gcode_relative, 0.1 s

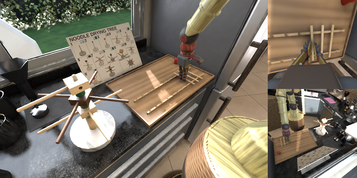R 482 -228 35, 1 -23 -97, 6 -97 23, 9. Camera 115 404 536, 61 -43 -67, -58 -81 -1

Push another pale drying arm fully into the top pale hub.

G91 G1 X-0.2 Y0.7 Z0.0 A0.0 B0.0 C0.0 S0.0
